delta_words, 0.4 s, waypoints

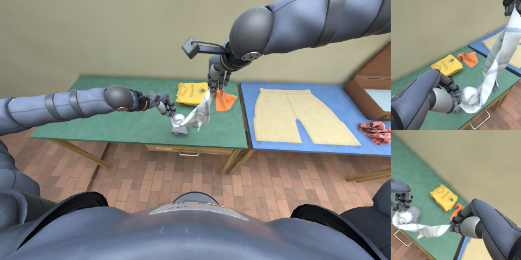R 59 297 353, -4 100 0, -13 0 99, 0, tips 16 44 126, 21 53 126, 4 48 126, -12 47 122, -28 49 109. L -101 440 353, 39 92 -9, -27 2 -96, 0, tips 16 -44 122, 21 -55 125, 4 -57 125, -13 -51 122, -28 -53 109. Base. Head 3 58. Camera 1526, 0 85 53, 100 0 0

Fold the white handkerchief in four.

R left 7 up 14 away 2 tipright 2t501518493i499486495m501495497r500501500l500500500 L right 1 down 12 near 2 tipnear 1 ccw 3 tipright 2t500492497i499506498m499502499r500500500l500500500 B500500500 E499500
